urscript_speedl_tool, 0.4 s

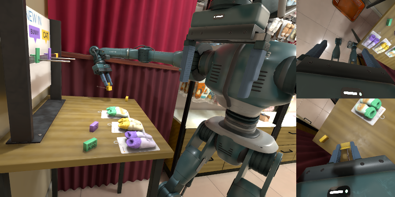R -215 192 915, 50 83 -25, -44 0 -90, 29. L 121 30 285, 0 100 0, -62 0 79, 110. Base. Camera 304, 4 26 96, 99 -14 0

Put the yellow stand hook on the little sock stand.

speedl(in_tool([0.043, 0.075, -0.073, -0.56, -0.16, 0.92]), a=5) # right
rq_move(208) # right
speedl(in_tool([0.000, 0.000, 0.000, 0.00, 0.00, 0.00]), a=5) # left
rq_move(0) # left
set_base([0.000, 0.000, 0.000])
